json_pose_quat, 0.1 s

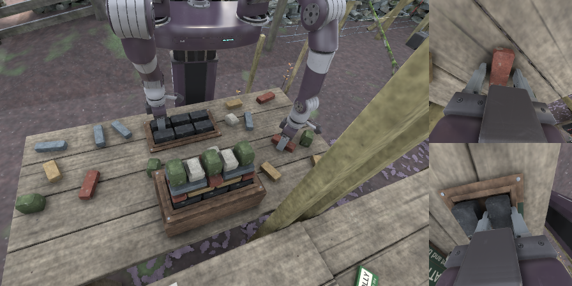R 246 -212 835, 0 0 -100, -99 -14 0, 45. L 417 294 817, -1 0 -100, -66 75 1, 61. Base. Camera 878 -183 1513, -58 20 -79, 23 97 8
{"right": {"position": [0.246, -0.212, 0.835], "rotation": [0.001, -0.755, 0.656, -0.001], "gripper": 0.045}, "left": {"position": [0.417, 0.294, 0.817], "rotation": [0.004, 0.353, -0.935, -0.002], "gripper": 0.061}, "base": [0.000, 0.000, 0.000]}

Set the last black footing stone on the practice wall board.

{"right": {"rotation": [-0.001, -0.755, 0.655, -0.001], "gripper": 0.060}, "left": {"gripper": 0.029}}
